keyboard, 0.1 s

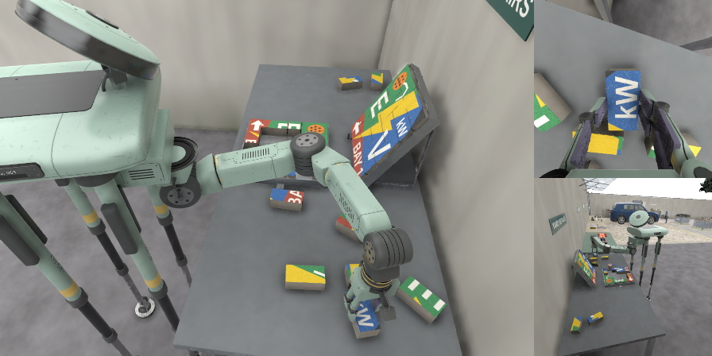R 215 790 358, 0 100 0, -99 0 -15, 51. Base. Camera 858, -1 71 71, 100 2 0

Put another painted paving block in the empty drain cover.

> a1 r13 w7 x8
